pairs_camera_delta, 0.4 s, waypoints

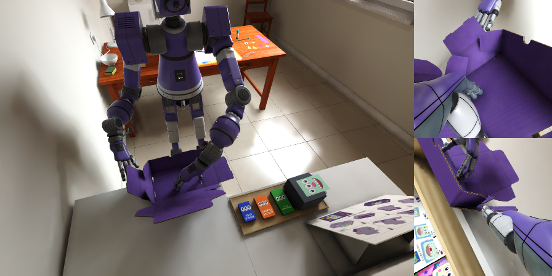R -396 155 943, -16 90 40, 62 41 -67, 29, tips 55 104 74, 26 141 101, 4 155 101, -18 145 97. L -82 206 927, 0 69 73, 93 -26 25, 96, tips 16 9 123, 21 -106 124, 4 -106 125, -13 -107 121. Base. Camera 1644, -1 -67 -75

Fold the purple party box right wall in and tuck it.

R: position x=+37 y=-20 z=-18 rotation rx=+5.9 ry=+20.0 rz=-10.0 grip=-2 thumb thumb_x=+1 thumb_y=+1 thumb_z=+0 index index_x=+1 index_y=+3 index_z=-3 middle middle_x=+0 middle_y=-2 middle_z=+1 ring ring_x=+0 ring_y=-1 ring_z=+0 | L: position x=+5 y=+6 z=+21 rotation rx=+2.5 ry=+2.6 rz=-1.4 grip=-10 thumb thumb_x=+2 thumb_y=-1 thumb_z=+1 index index_x=+0 index_y=+0 index_z=+0 middle middle_x=+3 middle_y=+12 middle_z=+3 ring ring_x=+0 ring_y=+0 ring_z=+0 | base forward=+0 left=+0 turn_left=+0.0
